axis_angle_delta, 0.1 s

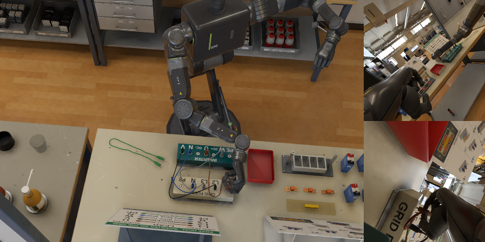R 669 -273 73, 20 -92 -34, 97 23 -5, 0, tips 17 35 106, 19 56 108, 7 45 63, -10 43 56, -22 41 51. L 360 349 251, 24 -35 -91, -52 74 -42, 10, tips 17 -29 106, 18 -65 107, 7 -43 74, -10 -40 66, -21 -39 59. Base. Camera 1189 -743 1716, -48 23 -85, 42 91 1

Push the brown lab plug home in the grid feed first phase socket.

right position: -0.3 -0.1 -1.4; rotation: 0.14 0.98 -0.10 0.5; gripper: 0.0; thumb: 0.3 1.6 -1.0; index: 0.4 -1.7 -1.1; middle: 0.0 0.0 0.1; ring: 0.0 0.0 0.0; little: 0.0 0.0 0.0
left position: 0.0 0.0 0.0; gripper: 1.0; thumb: 0.0 0.1 0.0; index: 0.0 0.0 0.0; middle: 0.0 0.0 -0.1; ring: 0.0 0.0 0.0; little: 0.0 0.0 -0.1
base: 0.0 0.0 0.0
